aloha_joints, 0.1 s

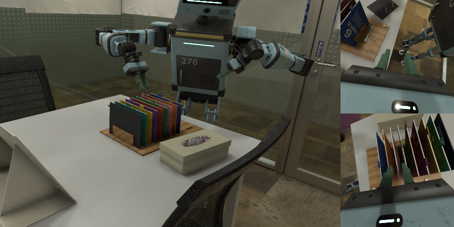R joints 116 60 -93 112 -84 46 -12, 538 -187 206, 33 57 -75, 86 -50 0, 26. L joints 94 64 -59 128 -58 73 -49, 349 155 262, -23 -67 -71, -94 33 -1, 39. Torso joints 405. Base. Camera 1844 225 576, -92 -20 -34, -23 97 7
[1.645, 1.117, -1.034, 2.231, -1.019, 1.281, -0.858, 0.35, 2.018, 1.056, -1.621, 1.950, -1.470, 0.798, -0.205, 0.24, 0.405, 0.000, 0.000, 0.000]

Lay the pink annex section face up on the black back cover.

[1.646, 1.117, -1.033, 2.231, -1.018, 1.281, -0.857, 0.35, 2.024, 1.048, -1.635, 1.947, -1.474, 0.788, -0.199, 0.24, 0.405, 0.000, 0.000, 0.000]
